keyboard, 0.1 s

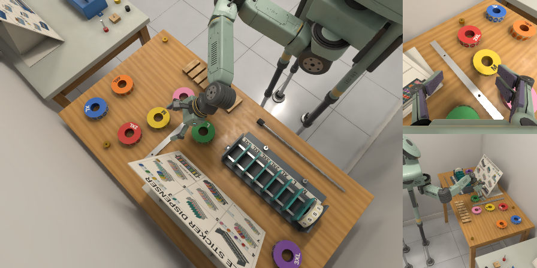R -128 813 336, -67 75 -3, -7 -2 100, 106. Base. Camera 904, -3 94 34, 100 3 0

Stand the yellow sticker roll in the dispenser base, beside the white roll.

> a17 f3 w12 e1 j1
